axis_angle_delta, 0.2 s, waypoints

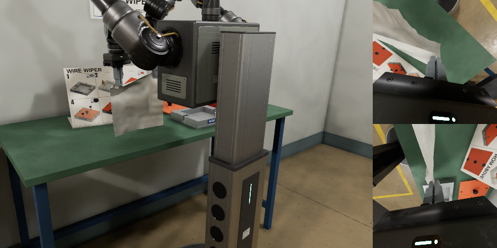R 366 -13 272, 1 -16 -99, 100 1 1, 2. L 368 177 251, 0 -3 -100, -27 96 -3, 3. Base. Camera -686 864 481, 66 -68 -31, -71 -70 2

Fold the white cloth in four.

right position: 3.2 -0.5 -2.5; rotation: -0.75 0.61 -0.26 0.9; gripper: 0.0
left position: 3.0 0.4 -2.7; rotation: 0.36 0.04 0.93 4.8; gripper: 0.1
base: 0.0 0.0 0.0
